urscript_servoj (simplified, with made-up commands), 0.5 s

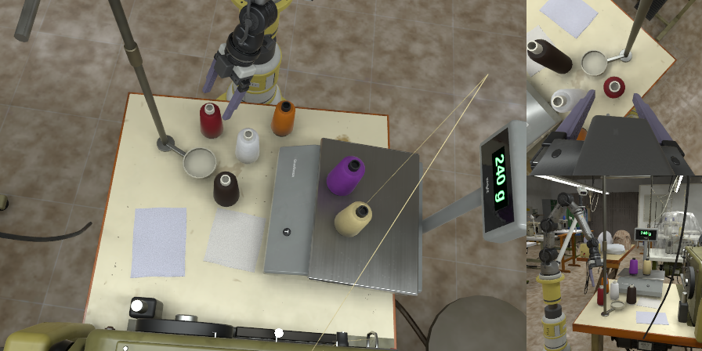R joints -5 6 24 124 -63 22 111, 357 -50 125, 29 -31 -91, -74 -68 0, 71. Camera 848 73 1013, -35 0 -94, -14 99 5
servoj([-0.0801, 0.1029, 0.4176, 2.1656, -1.1043, 0.3772, 1.9338])
rq_move(29)

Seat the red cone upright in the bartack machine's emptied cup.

servoj([-0.0105, 0.1558, 0.6627, 1.9830, -1.4550, 0.3171, 2.2377])
